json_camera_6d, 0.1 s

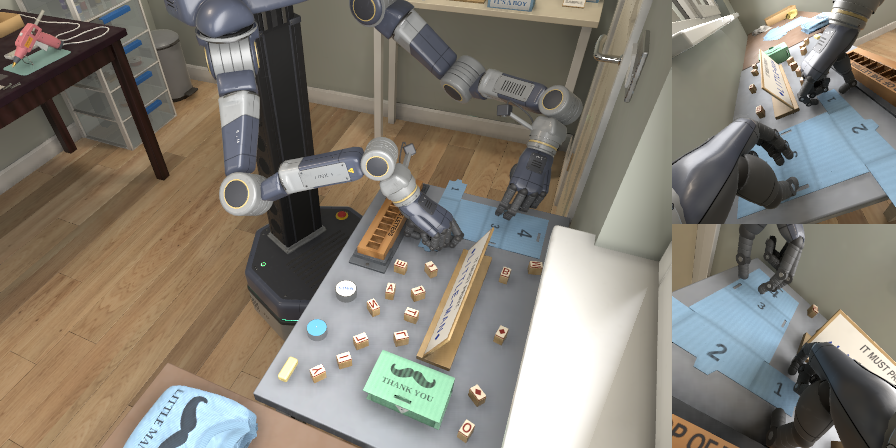R 205 43 1074, 6 72 69, 91 25 -34, 30, tips 16 16 107, 16 78 107, 6 43 74, -10 40 66, -21 39 60. L 369 -37 1091, -20 70 69, 34 -61 71, 22, tips 15 -28 124, 24 -65 125, 6 -65 125, -10 -40 66, -22 -39 59. Base. Camera 779, -6 -72 -69
{"right": {"position": [0.205, 0.043, 1.074], "rotation": [0.421, -0.641, 0.642, 0.905, 0.254, -0.341], "gripper": 0.030, "thumb": [0.016, 0.016, 0.107], "index": [0.016, 0.078, 0.107], "middle": [0.006, 0.043, 0.074], "ring": [-0.010, 0.040, 0.066], "little": [-0.021, 0.039, 0.060]}, "left": {"position": [0.369, -0.037, 1.091], "rotation": [-0.918, -0.380, 0.118, 0.344, -0.611, 0.713], "gripper": 0.022, "thumb": [0.015, -0.028, 0.124], "index": [0.024, -0.065, 0.125], "middle": [0.006, -0.065, 0.125], "ring": [-0.010, -0.040, 0.066], "little": [-0.022, -0.039, 0.059]}, "base": [0.000, 0.000, 0.000]}

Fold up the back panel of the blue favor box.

{"right": {"position": [0.205, 0.045, 1.076], "rotation": [0.422, -0.641, 0.640, 0.905, 0.255, -0.341], "gripper": 0.019, "thumb": [0.017, 0.025, 0.107], "index": [0.017, 0.070, 0.108], "middle": [0.007, 0.043, 0.074], "ring": [-0.010, 0.040, 0.066], "little": [-0.021, 0.039, 0.060]}, "left": {"position": [0.369, -0.037, 1.090], "rotation": [-0.918, -0.380, 0.118, 0.344, -0.611, 0.713], "gripper": 0.023, "thumb": [0.015, -0.028, 0.124], "index": [0.024, -0.065, 0.125], "middle": [0.006, -0.065, 0.125], "ring": [-0.009, -0.040, 0.067], "little": [-0.021, -0.039, 0.060]}, "base": [0.000, 0.000, 0.000]}
